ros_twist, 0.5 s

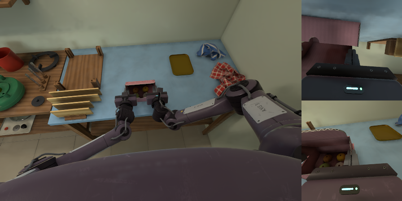R 571 -81 72, 94 0 -35, -1 -100 -1, 1. L 572 83 74, 94 0 -34, -1 100 -1, 1. Base. Camera 122 -8 719, 49 -5 -87, -11 -99 0

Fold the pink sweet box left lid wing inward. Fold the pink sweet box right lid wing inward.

right_twist: {linear: {x: 0.001, y: 0.001, z: 0.000}, angular: {x: 0.00, y: 0.00, z: 0.00}}
right_gripper: {position: 0.000}
left_twist: {linear: {x: -0.001, y: -0.001, z: 0.000}, angular: {x: 0.00, y: 0.00, z: 0.00}}
left_gripper: {position: 0.015}
cmd_vel: {linear: {x: 0.000, y: 0.000}, angular: {z: 0.000}}
